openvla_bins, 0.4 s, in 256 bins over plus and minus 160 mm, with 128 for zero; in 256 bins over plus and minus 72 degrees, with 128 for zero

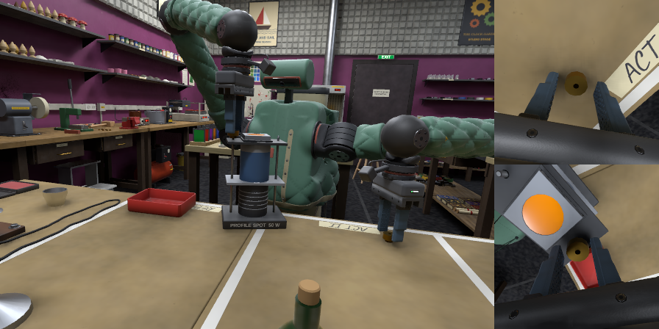R -30 -86 686, -4 98 20, -40 16 -90, 33. L 315 146 647, -4 98 19, -12 -20 97, 44. Base. Camera 280, 4 -98 -19

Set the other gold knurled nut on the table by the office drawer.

128 128 128 130 80 119 50 128 128 128 128 128 128 103 128 128 128
